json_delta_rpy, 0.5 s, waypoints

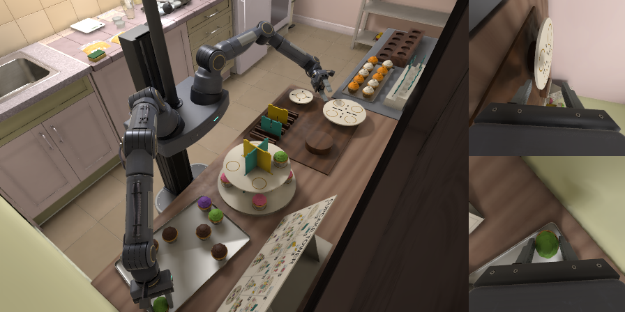R 544 -677 36, 24 -18 -96, -61 -79 0, 48. L 537 507 76, 73 -65 -21, 16 -14 98, 61. Base. Camera 920 -751 988, -42 53 -73, 81 58 -4

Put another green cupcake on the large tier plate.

{"right": {"position": {"x": -18.6, "y": 139.7, "z": 134.6}}, "left": {"position": {"x": 0.1, "y": 0.2, "z": -0.2}, "rotation": {"roll": -0.1, "pitch": 0.0, "yaw": 0.0}}, "base": {"forward": -0.1, "left": 0.0, "turn_left": 0.0}}
